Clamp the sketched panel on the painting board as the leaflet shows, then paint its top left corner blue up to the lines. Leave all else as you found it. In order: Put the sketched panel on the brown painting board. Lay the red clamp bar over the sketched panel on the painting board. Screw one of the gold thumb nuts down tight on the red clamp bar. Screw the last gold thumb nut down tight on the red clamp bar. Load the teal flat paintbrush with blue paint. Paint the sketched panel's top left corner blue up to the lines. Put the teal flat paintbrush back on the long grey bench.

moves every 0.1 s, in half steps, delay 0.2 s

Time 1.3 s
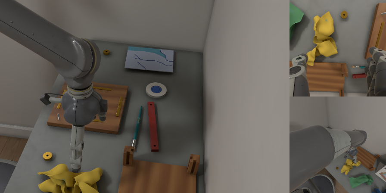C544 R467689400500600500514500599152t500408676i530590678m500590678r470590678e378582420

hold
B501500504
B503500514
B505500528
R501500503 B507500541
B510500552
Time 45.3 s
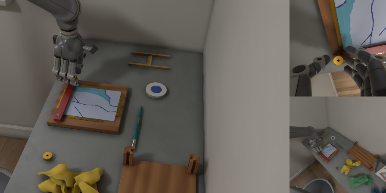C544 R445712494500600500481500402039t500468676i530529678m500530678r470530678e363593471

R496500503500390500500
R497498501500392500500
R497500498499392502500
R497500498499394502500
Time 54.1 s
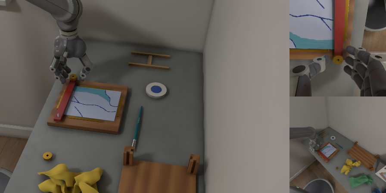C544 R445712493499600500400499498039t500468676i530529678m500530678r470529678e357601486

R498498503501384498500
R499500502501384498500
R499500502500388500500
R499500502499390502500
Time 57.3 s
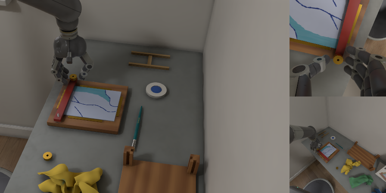C544 R445712493500600500401500489039t500468676i530530678m500530678r470529678e380590442

hold
Rt500508500i500492500m500492500r500495500
Rt500511500i500490500m500489500
Rt500506500i500495500r500495500
Rt500505500i500495500m500501500r500495500
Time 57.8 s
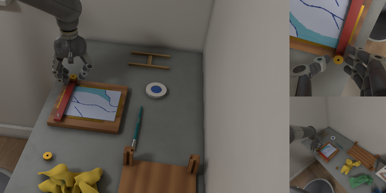C544 R445712493500600500401500490029t500473676i530524678m500525678r470526678e380590442

Rt500501500m500501500r500495500
Rt500502499i500499500m500497499r500499500
Rt500505498i500498499m500493498r500499499
Rt500509497i500497499m500492498r500498499
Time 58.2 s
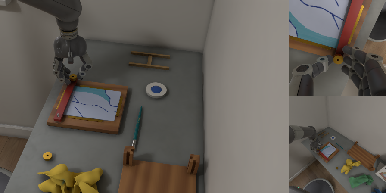C544 R445712493500600500401500490026t500476676i530520678m500525678r470522678e380590442

R500500500500524500500t500510496i500496498m500492498r500497498
R498498499500566500500t500510497m500492498r500497499
R498498499500596500500m500491498
R498500499500604500500i500499500
R497500498500604500500e483498523
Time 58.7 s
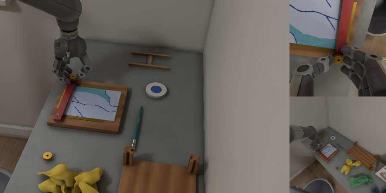C544 R445712493500600500403500523022t500479675i530517676m500524678r470519676e379589444

R496500500500604500500i500499500m500490497r500499500
R497500501498606499500
R497500501500606500500
R497500501500604500500
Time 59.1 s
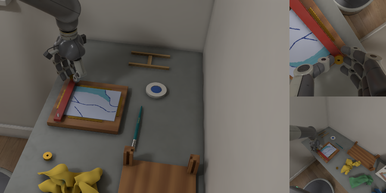C544 R445712492500600500449500586022t500479675i530516676m500524679r470518676e375589448

R497500501500604500500
R497500501500604500500t500507498
R497500501500604500500
R499500502500604500500t500506498
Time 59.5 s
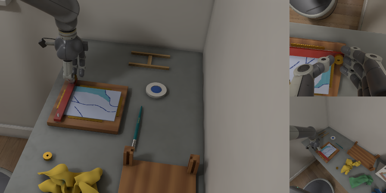C544 R444712493500600500527500596021t500479675i530516676m500524679r470518676e373588451

R499500502500606500500
R499500502500606500500
R500500500500604500500
R500500500500604500500t500505498r500501500
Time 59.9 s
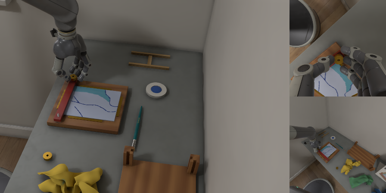C544 R444712493500600500588500547021t500480675i530516676m500524679r470518676e370589455

R502500501500604500500e485504526
R502500501500604500500
R500498500500604500500
R500500500500606500500
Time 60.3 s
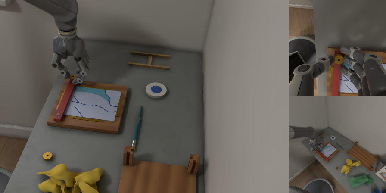C544 R444712494500600500595500470022t500479675i530516676m500524678r470518676e368590461

R502500501500610500500t500507498r500499500
R502500501500610500500
R501500498500610500500
R501500498498610499500
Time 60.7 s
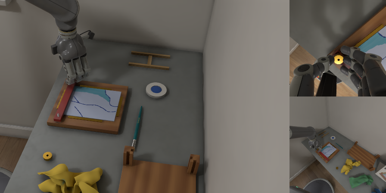C544 R444712494500600500542500409021t500479675i530516676m500524678r470518676e365591466

R501500498498610499500t500506498
R501500498500610500500r500501500
R501500498500612500500i500500501m500491498e480520544
R499500497500614500500
